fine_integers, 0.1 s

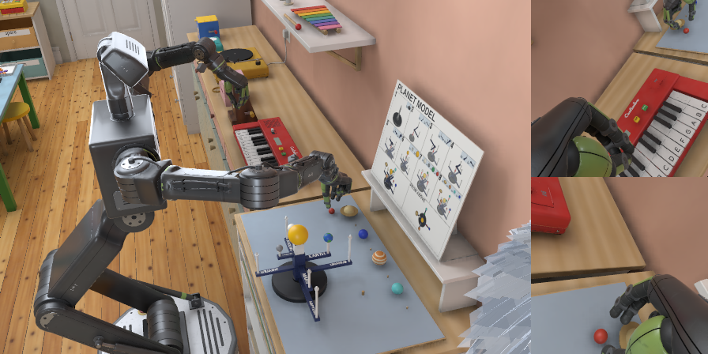R 596 -105 841, -1 0 -100, 73 68 0, 32, tips 14 24 124, 24 70 125, 6 71 125, -10 40 66, -21 39 59. L 391 314 1014, 0 0 -100, -91 42 0, 0, tips 15 -43 124, 24 -51 125, 5 -51 125, -10 -41 61, -22 -40 55. Base. Camera 134 -1364 1802, 17 82 -54, 97 -23 -5
59626,-10502,84068,-12494,-28776,53,3165,1442,2365,12449,2389,6996,12529,593,7064,12478,-965,4044,6586,-2085,3932,5942,39084,31351,101408,-16922,26465,12,0,1490,-4255,12382,2354,-5104,12532,548,-5061,12470,-965,-4129,6062,-2164,-4025,5510,0,0,0

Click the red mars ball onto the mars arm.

59635,-10421,82955,-12194,-28934,-87,3170,1452,2330,12454,2417,7043,12526,591,7080,12483,-967,4042,6590,-2060,3935,5952,39057,31316,101426,-16913,26453,9,24,1514,-4521,12304,2363,-4864,12493,629,-4855,12411,-971,-4130,6061,-2070,-4010,5441,3,-4,0
